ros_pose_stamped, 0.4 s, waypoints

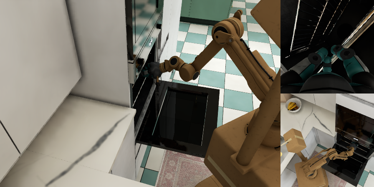R 720 228 -6, 61 60 -52, 37 35 86, 16, tips 0 -10 119, 19 11 122, -20 12 121. Camera -274 791 874, 65 -35 -68, -47 -88 0
pose: {position: {x: 0.7200, y: 0.2284, z: -0.0057}, orientation: {x: 0.339, y: 0.802, z: 0.456, w: 0.186}}
gripper: {position: 0.0155}
thumb: {thumb_x: 0.0000, thumb_y: -0.0099, thumb_z: 0.1193}
index: {index_x: 0.0185, index_y: 0.0107, index_z: 0.1215}
middle: {middle_x: -0.0201, middle_y: 0.0116, middle_z: 0.1210}

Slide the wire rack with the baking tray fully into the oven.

pose: {position: {x: 0.7208, y: 0.2321, z: -0.0025}, orientation: {x: 0.333, y: 0.801, z: 0.459, w: 0.190}}
gripper: {position: 0.0038}
thumb: {thumb_x: 0.0000, thumb_y: -0.0104, thumb_z: 0.1198}
index: {index_x: 0.0118, index_y: 0.0068, index_z: 0.1214}
middle: {middle_x: -0.0114, middle_y: 0.0070, middle_z: 0.1212}
